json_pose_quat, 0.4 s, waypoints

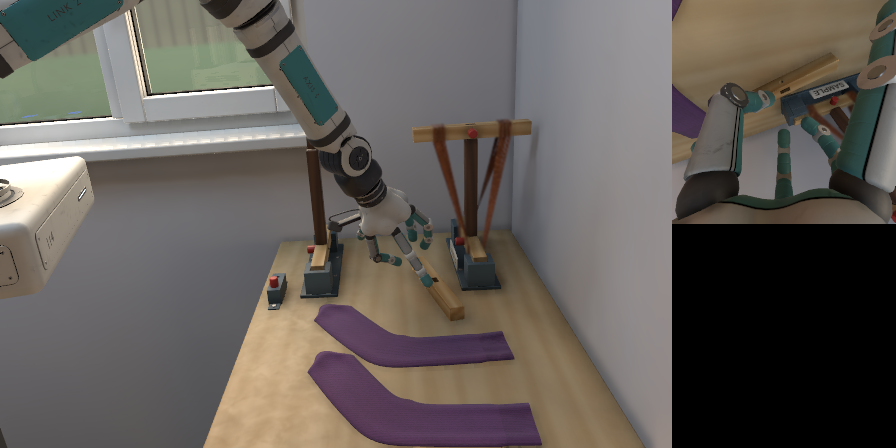R 690 275 117, 48 21 -85, 83 20 52, 46, tips 0 -31 147, 112 -36 129, 18 25 146, -18 25 147, -111 -36 131. Base. Camera 368 -691 563, 18 92 -35, 97 -22 -8
{"arm": {"position": [0.690, 0.275, 0.117], "rotation": [0.131, 0.587, 0.763, 0.237], "gripper": 0.046, "thumb": [0.000, -0.031, 0.147], "index": [0.112, -0.036, 0.129], "middle": [0.018, 0.025, 0.146], "ring": [-0.018, 0.025, 0.147], "little": [-0.111, -0.036, 0.131]}, "base": [0.000, 0.000, 0.000]}

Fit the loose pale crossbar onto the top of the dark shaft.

{"arm": {"position": [0.723, 0.285, 0.102], "rotation": [0.109, 0.682, 0.661, 0.294], "index": [0.112, -0.037, 0.129], "ring": [-0.018, 0.024, 0.147], "little": [-0.114, -0.037, 0.128]}}
